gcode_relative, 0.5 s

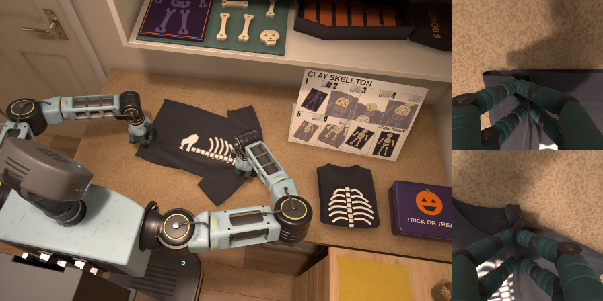R 411 -354 50, 0 0 -100, -99 15 0, 0, tips 18 -21 129, 19 -5 127, -19 -3 128, -19 -18 130. L 473 50 50, -1 0 -100, 99 -15 -1, 0, tips 19 -7 125, 19 -16 128, -19 -7 133, -19 10 133. Base. Camera -107 -388 1164, 47 9 -88, 19 -98 0

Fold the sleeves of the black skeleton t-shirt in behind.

T1 G91 G1 X14.3 Y-2.0 Z-19.5
T2 G91 G1 X14.5 Y-2.3 Z-19.2
